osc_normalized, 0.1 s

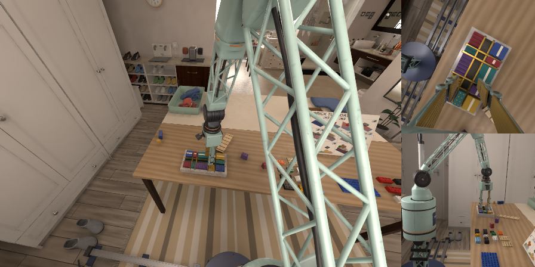R 599 238 91, 0 2 -100, 94 33 0, 60. Base. Camera 63 221 783, 73 10 -67, 13 -99 0

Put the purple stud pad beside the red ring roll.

[0.048, -0.139, -0.006, 0.003, 0.005, 0.112, 0.32, 0.000, 0.000, 0.000]
